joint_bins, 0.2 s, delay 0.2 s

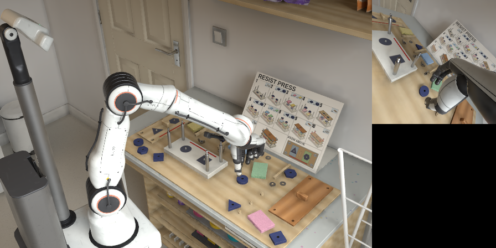R joints 18 10 117 37 44 -97, 591 -55 100, 0 -1 -100, 85 53 -1, 55, tips 22 28 176, 33 105 178, 9 105 178, -14 57 94, -30 56 84. Torso joints 495. Base. Camera -289 -1033 1185, 45 69 -56, 82 -58 -5

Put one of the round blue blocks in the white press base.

128 137 125 132 131 113 104 128 128 128 128 128 128 128 128 128 128 128 128 128 128 128 128 128 128 128
